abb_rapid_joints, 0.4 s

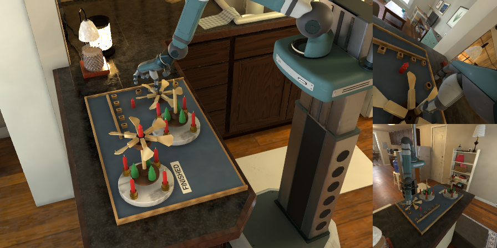R joints 44 62 97 -26 0, 515 -419 980, 11 -11 -99, 71 -69 15, 49, tips 15 3 125, 15 90 125, 6 44 75. Torso joints 882. Base. Camera 955 994 2008, -31 -70 -65, -91 41 -1
MoveAbsJ [44.0,62.5,97.5,-25.6,-0.2], vmax, fine, tool0;
g_MoveTo 49.4;
Set_thumb [14.7,2.7,124.6];
Set_index [15.1,90.4,125.4];
Set_middle [6.1,43.7,74.6];
Set_torso [881.8];
Set_base [0.0,0.0,0.0];

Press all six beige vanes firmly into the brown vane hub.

MoveAbsJ [44.1,61.3,98.6,-25.5,-0.2], vmax, fine, tool0;
g_MoveTo 48.9;
Set_thumb [14.8,3.1,124.7];
Set_index [15.1,90.6,125.3];
Set_middle [6.1,43.7,74.7];
